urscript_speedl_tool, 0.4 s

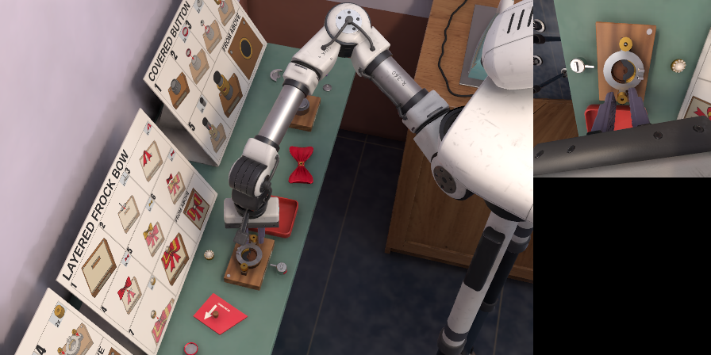R -58 1496 922, 1 100 1, -100 1 -1, 21. Base. Camera 1550, -2 81 59, 100 2 0

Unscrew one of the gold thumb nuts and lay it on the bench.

speedl(in_tool([0.000, -0.001, 0.000, 0.01, 0.00, 0.12]), a=5)
rq_move(255)
set_base([0.000, 0.000, 0.000])
